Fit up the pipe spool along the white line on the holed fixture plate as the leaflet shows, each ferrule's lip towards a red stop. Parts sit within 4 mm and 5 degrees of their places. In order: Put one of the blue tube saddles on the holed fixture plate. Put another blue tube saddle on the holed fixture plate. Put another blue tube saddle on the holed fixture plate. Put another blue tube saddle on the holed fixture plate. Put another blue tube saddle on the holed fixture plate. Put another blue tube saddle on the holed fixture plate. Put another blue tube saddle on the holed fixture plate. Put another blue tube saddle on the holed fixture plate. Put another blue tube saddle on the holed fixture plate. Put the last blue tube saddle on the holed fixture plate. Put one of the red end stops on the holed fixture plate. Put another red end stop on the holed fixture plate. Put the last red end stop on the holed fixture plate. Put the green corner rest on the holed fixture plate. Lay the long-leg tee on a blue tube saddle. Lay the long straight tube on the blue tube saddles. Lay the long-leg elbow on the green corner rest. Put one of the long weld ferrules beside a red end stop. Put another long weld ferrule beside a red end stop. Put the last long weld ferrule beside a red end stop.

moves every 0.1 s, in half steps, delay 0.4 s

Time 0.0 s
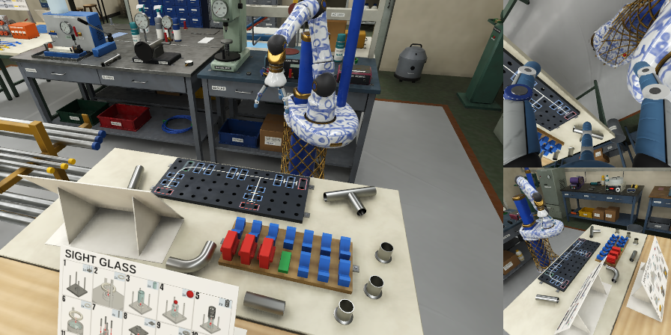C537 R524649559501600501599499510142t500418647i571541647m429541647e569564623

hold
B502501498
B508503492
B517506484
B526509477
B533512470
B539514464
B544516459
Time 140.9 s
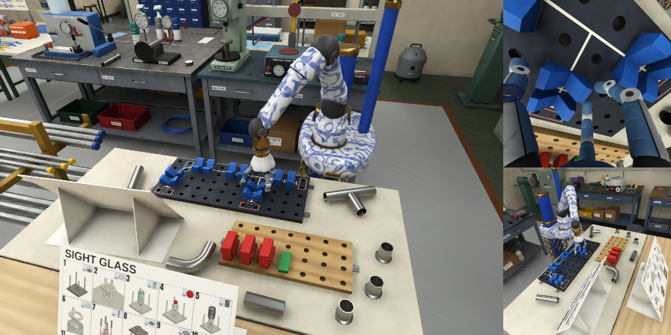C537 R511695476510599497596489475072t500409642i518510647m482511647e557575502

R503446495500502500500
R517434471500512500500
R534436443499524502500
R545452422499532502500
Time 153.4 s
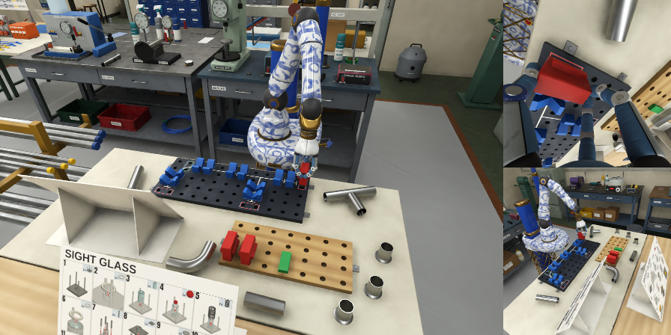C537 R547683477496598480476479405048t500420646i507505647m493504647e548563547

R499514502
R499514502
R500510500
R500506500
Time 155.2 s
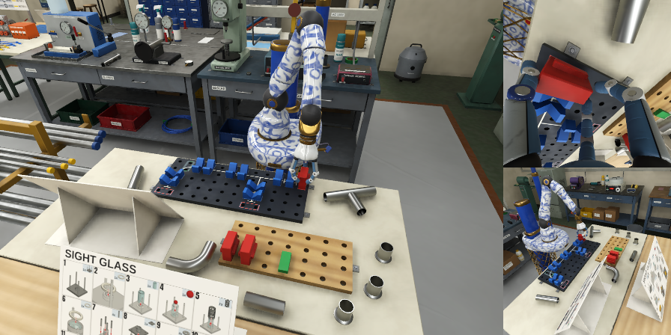C537 R547688478495598481476480405072t500412645i520511647m481510647e551565543

hold
R500496500t500502501i501500500
R500474500t500500501
R497450496t500497499
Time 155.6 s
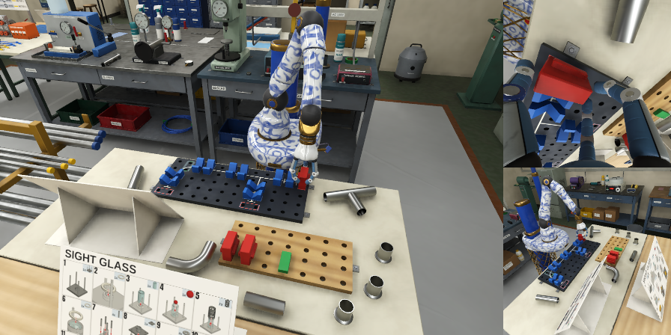C537 R547688478495598481476480405068t500414644i518510647m482510647e551565543

R487438482t500495498
R474440459t500499500
R460456434499500502500t500503501e504506479
R447476419t500505502e526518453
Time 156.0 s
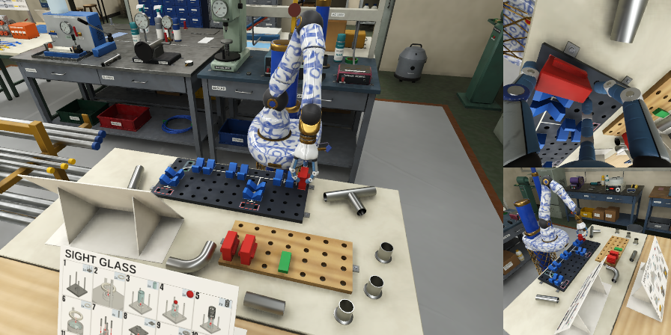C537 R547685478496598481476480405068t500416646i518510647m482510647e548563547

R444488413
R443492410497502501500
R443494410
R443494410497500501500
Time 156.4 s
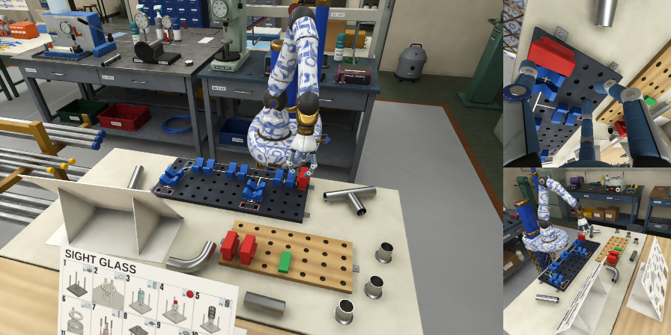C537 R540674467495598480476480405068t500416646i518510647m482510647e547564543

R441496409497500501500
R443496410
R445498411496500503500e492544424
R445500411e487548426
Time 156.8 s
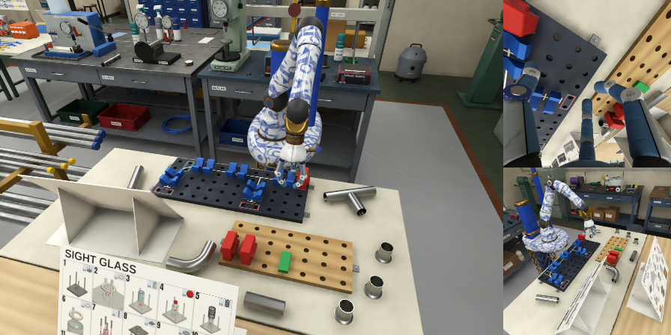C537 R528672448495598480475480405067t500418647i518510647m482510647e549570526

R443500410e477550427
R443500410496502500500e467554429
R445502411e461560431
R445504411
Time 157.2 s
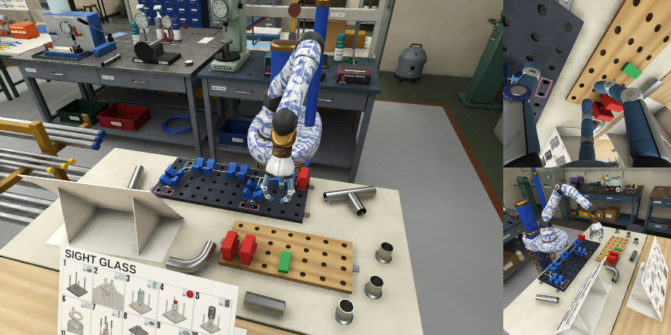C537 R516672429494598480475479405067t500418647i518510647m482510647e547580510

R446506409495500502500
R447510414
R460520434
R474526455
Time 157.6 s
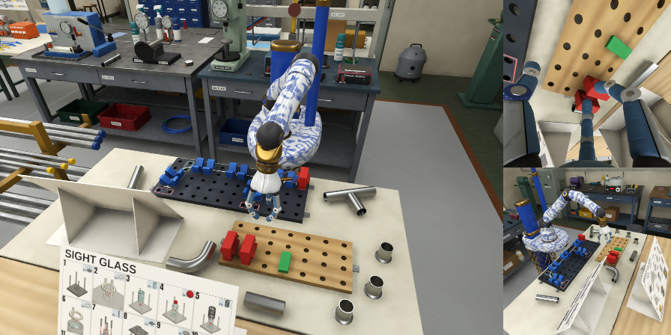C537 R504672410494598479474478406067t500418647i518510647m482510647e538593494

R490516477
R497506492
hold
hold
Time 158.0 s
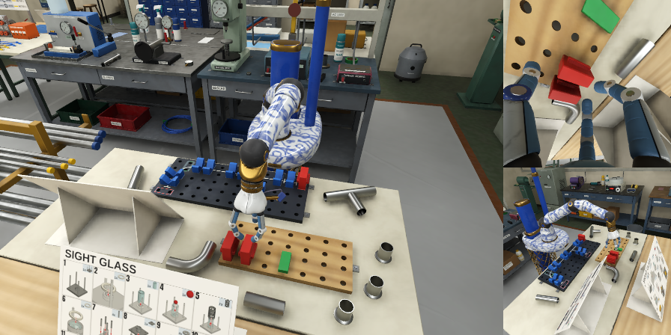C537 R494676394494597478474477406067t500418647i518510647m482510647e526608484

R499506497499500497500
R498514495500500496500
R498524495
R500530496
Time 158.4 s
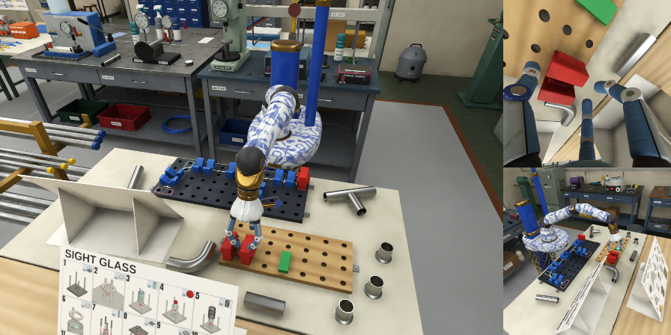C537 R493677393494597477474476406067t500418647i518510647m482510647e526610483

R499534497
R497534496
R499526497
R499516497t500499499
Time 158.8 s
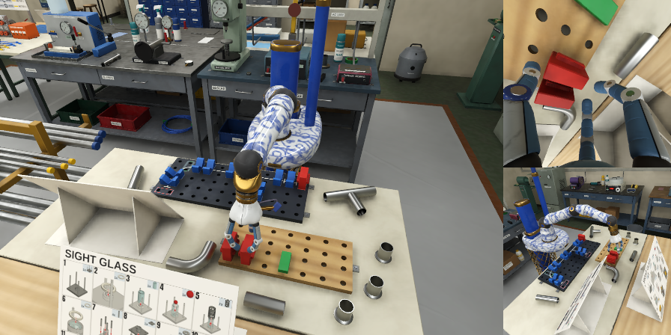C537 R492681392496597477474477406067t500418647i518510647m482510647e524612482

R500510500t500496498
Rt500494497
R500500500t500497499
Rt500502501
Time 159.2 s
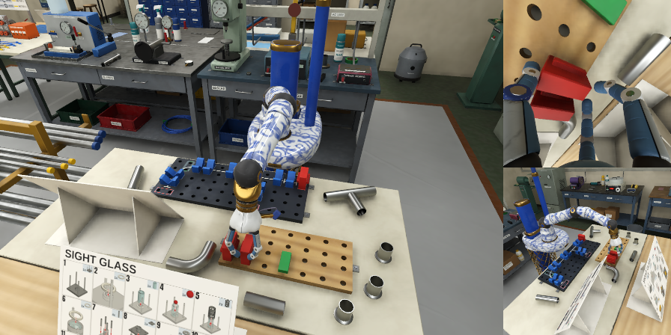C537 R492687391496597477474477406067t500417646i518510647m482510647e524615481

Rt500505502
Rt500512502i492495500m508495500
Rt500512501
Rt500511500i491495500m508495500
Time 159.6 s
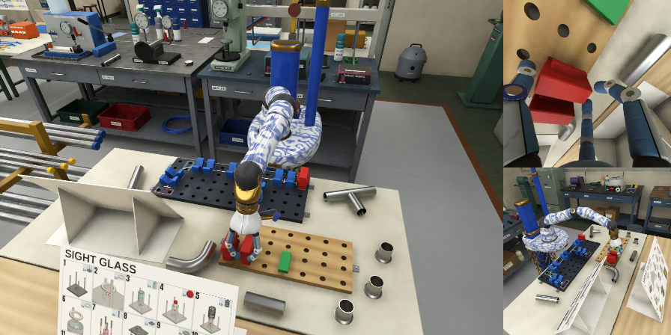C537 R492688391496597477474476406070t500412644i518510647m482510647e524615481

Rt500514500i491495499m508495499
Rt500517500i490493497m511493496
Rt500518502i489491495m512490495
Rt500518505i488487492m512487492
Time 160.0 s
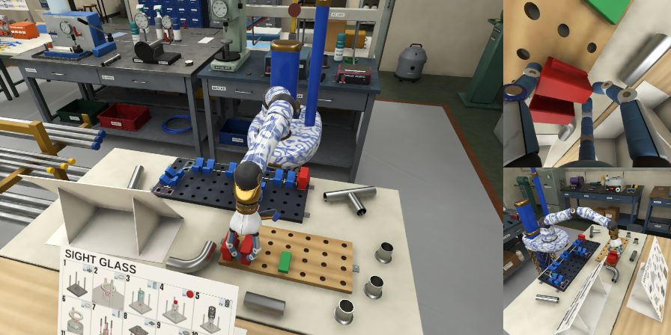C537 R492688391496597477474476406056t500422645i513508648m487508648e524615481

Rt500513506i490485491m510485491
Rt500512506i494485492m505485492
hold
hold
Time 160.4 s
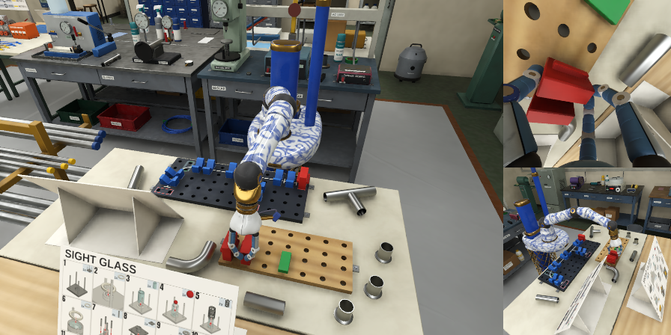C537 R492689391496597477474476406049t500425644i508508648m493508648e524615481

hold
hold
hold
hold
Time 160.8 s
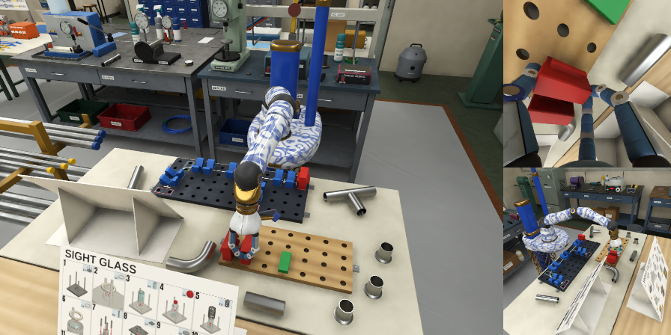C537 R492689391496597477474476406048t500420645i507504646m493504646e524615481

R500496500
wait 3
R500488500
R499474502
R499458502
R502452501
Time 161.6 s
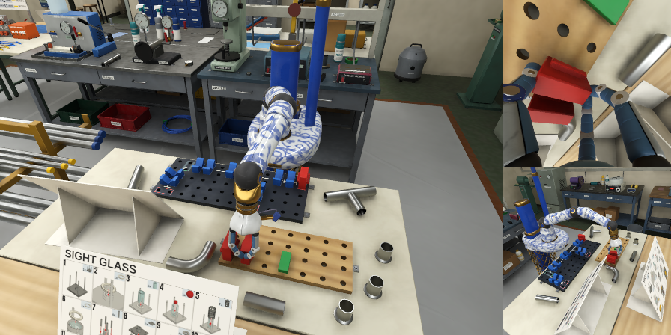C537 R492688391496597477474476406048t500420645i507504646m492504646e524615481

R502466501
hold
hold
R499498502
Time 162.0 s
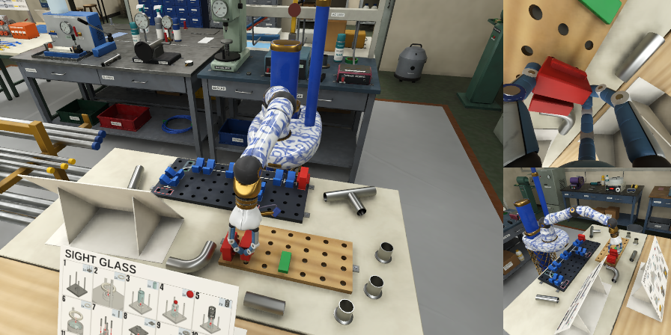C537 R492681391496597476474476406048t500420645i507504646m492504646e523613482

R500496504501498498500
R502490521503488499500
R506484541505476503500e525454522
R510482555505466503500e527446527
R512488556506464501500
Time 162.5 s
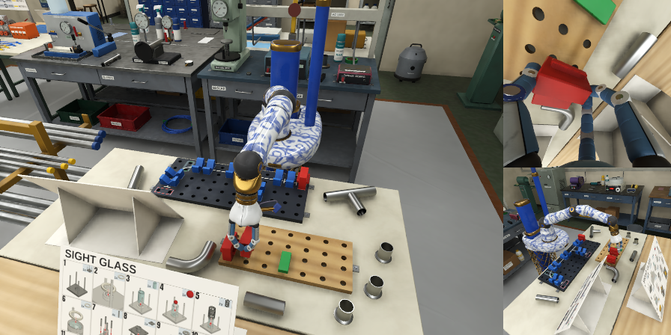C537 R492680391496597477474476406048t500420645i507504646m492504646e523612482

R510492555506464501500
R509494552506464501500
R510496550506462501500
R507496548506462501500
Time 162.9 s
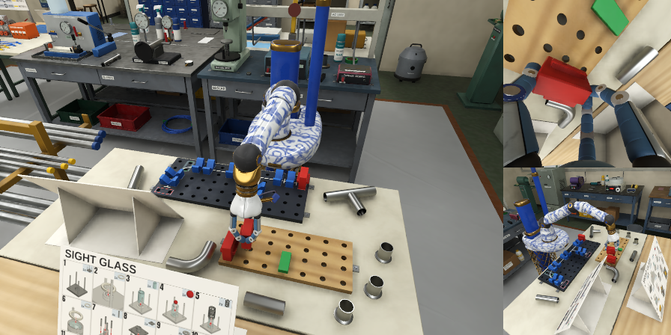C537 R494677400499598478493478403048t500420645i507504646m492504646e527601488

R509496548506464501500
R508496547504464500500
R508498547504464500500
R506498546503464499500
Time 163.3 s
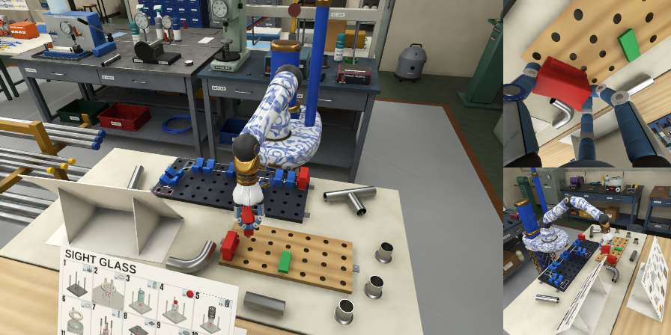C537 R496677411504598482520481404048t500420645i507504646m492504646e528592494

R508498545503462499500
R508498545503462499500
R508500545503464499500e496480521
R508500547503464499500e496480521
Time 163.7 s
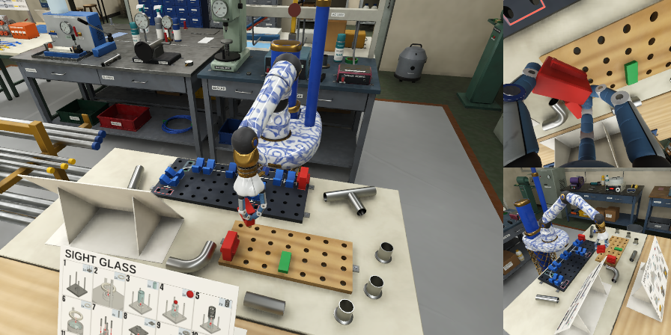C537 R498676421508599485545483412048t500420645i507504646m492504646e527585499

R508500547501462498500e493478521
R507502548502464496500
R508504549502464496500
R510504550499462497500
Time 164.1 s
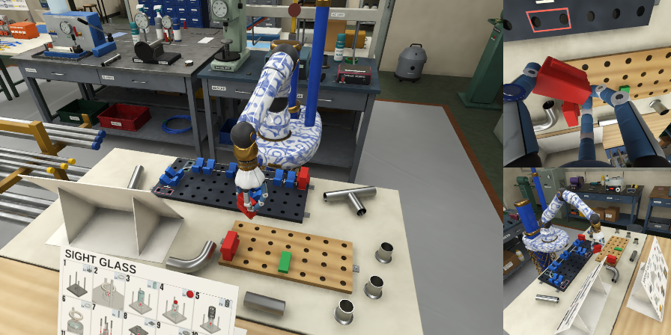C537 R500676430513598489567483428048t500420645i507504646m492504646e525580505

R508506554499464497500
R508512554499464497500
R508522547499470497500
R506530537499478497500
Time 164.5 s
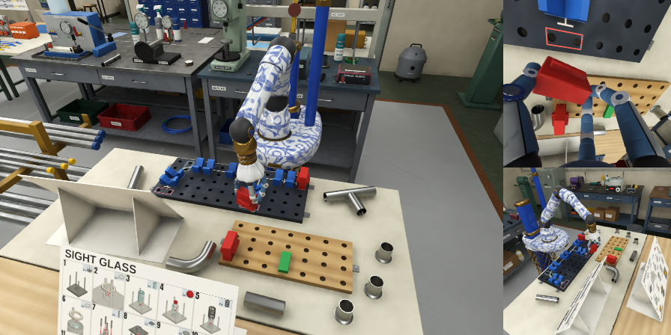C537 R502677441518598492584481449048t500420645i507504646m492504646e523576510

R505520521501488498500
hold
hold
hold
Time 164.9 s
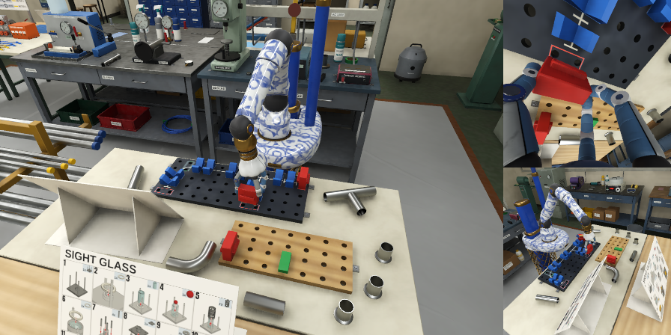C537 R504681451522598495593478471048t500420645i507504646m492504646e521573514

hold
hold
R500500500
R498502499
hold
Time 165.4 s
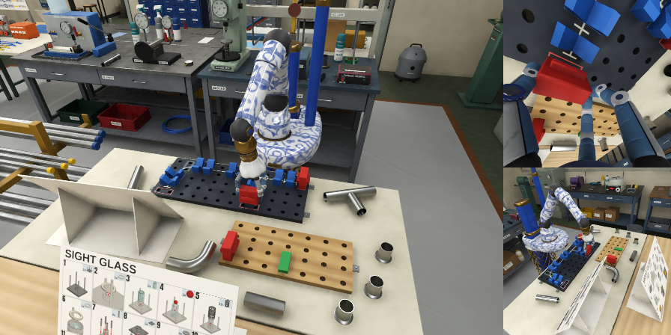C537 R505683453522597496594477474048t500420645i507504646m492504646e520573514

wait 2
R500500500500498500500
R498502499
R498508499
R500512500
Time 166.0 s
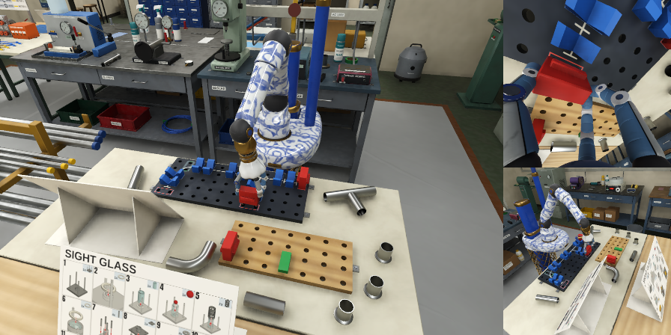C537 R504683453522597496594477473048t500420645i507504646m492504646e520573513

R501514503
R499514502
R500514500500500500500
R500512500
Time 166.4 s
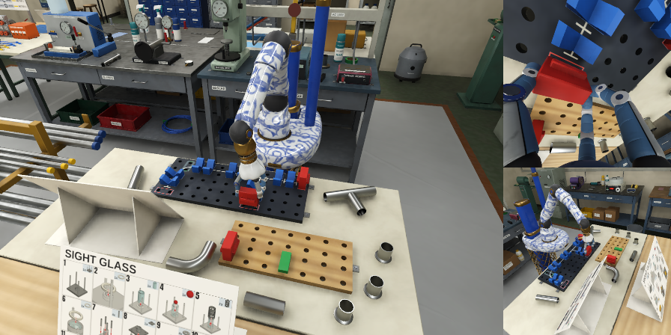C537 R504685452523597496594477474048t500420645i507504646m492504646e520574512

hold
hold
hold
Rt500499501i508505500m492505500
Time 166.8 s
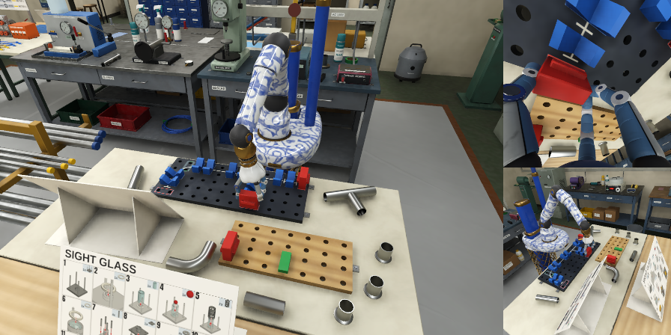C537 R504688453523597497594477474048t500420645i507504646m492504646e519575511

Rt500501502
Rt500504503i508504499m492504499
R500500500t500503503i508503499m492503499
R501502498t500500501i507503500m494503500
Rt500495499i504502501m498501501
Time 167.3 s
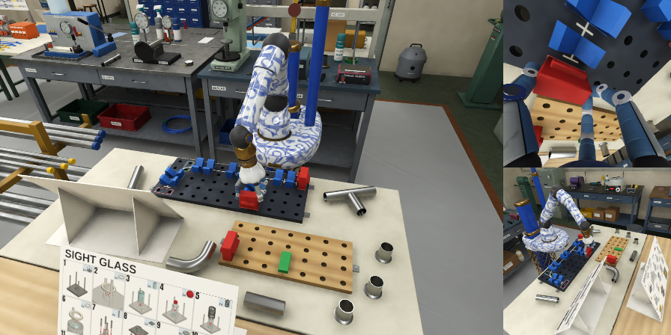C537 R504688453523597496594477474056t500418646i511507646m488507646e519575511

R503502499t500489495i501501501
Rt500487493i499500501
Rt500489492
Rt500504501
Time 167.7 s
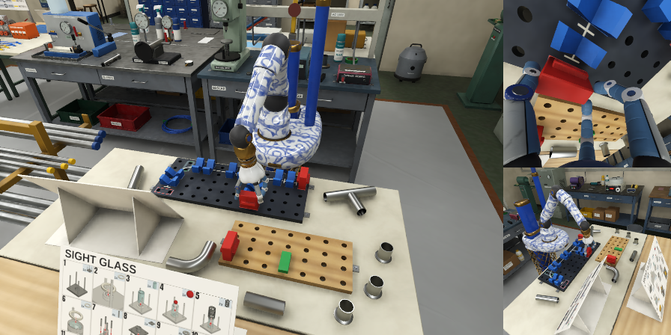C537 R504688453523597496594477474069t500416646i519511646m481510646e519575510

Rt500512505
Rt500513506
R500494500
R500472500t500503502
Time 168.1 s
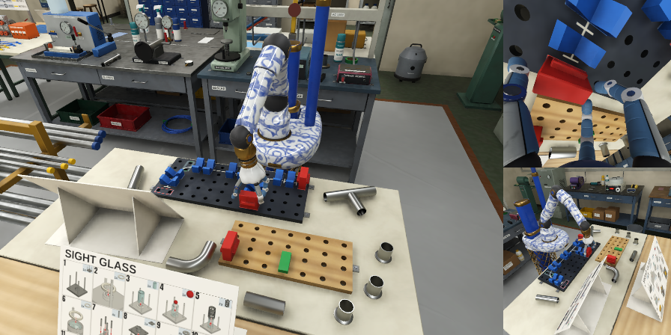C537 R504689452523597496594477474075t500404640i518511646m482510646e519576510

R498446499t500500501
R494434490500508500500t500498500
R490438475502518501500t500499500e512494511
R484456460503528504500t500501500
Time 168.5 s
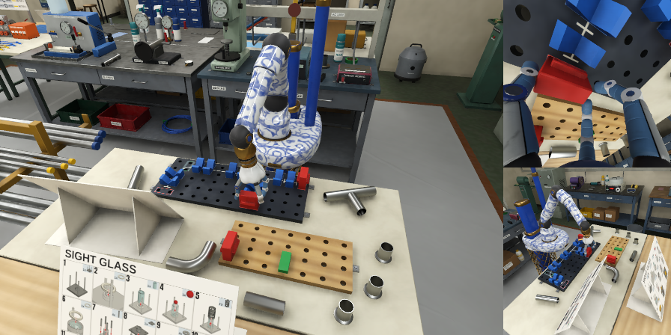C537 R504686452523597496594477474067t500416645i518511646m482510646e520575512

R480476451503534504500t500503500
R478490451503536504500t500502500
R478494451502538505500
R481494454500538504500
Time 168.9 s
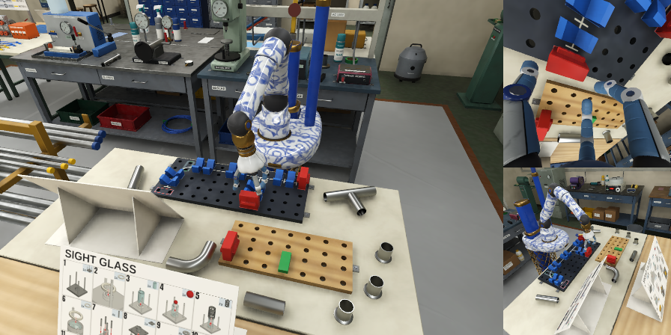C537 R502674448521598495590479463068t500416646i518511646m482510646e522573514

R480496456500538504500
R482496457500538504500
R484498456498538504500
R483498458496538503500
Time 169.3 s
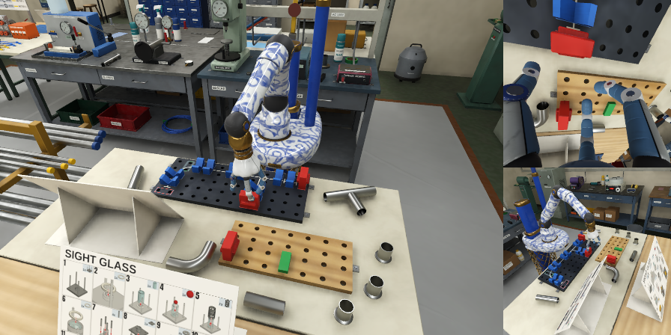C537 R497672437516598492577482439066t500418646i518511646m482510646e522577508

R481498459497538501500
R481498459499538502500
R481500459496538503500e510528471
R481500459496538503500
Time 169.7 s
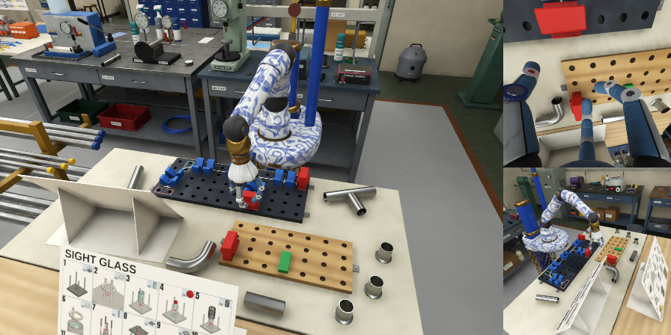C537 R493672428510599488558484420066t500418646i518511646m482510646e523582503

R483500458495538502500
R482502457495538502500
R480502456495538502500
R481504454494538499500
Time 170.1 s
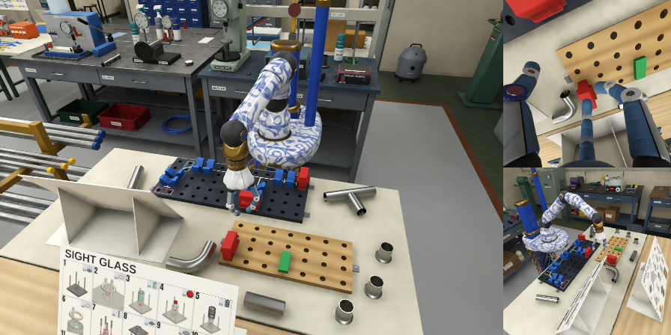C537 R489672419505599485533484407066t500418646i518511646m482510646e525588497

R479504453494538499500
R478506451493536501500
R479510449493536501500
R481518454492532498500
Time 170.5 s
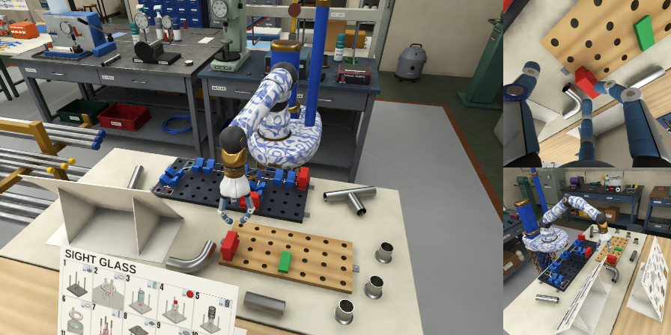C537 R485672409500598481506481402066t500418646i518511646m482510646e524595491

R483526462494524499500
R491520478496512500500
hold
hold
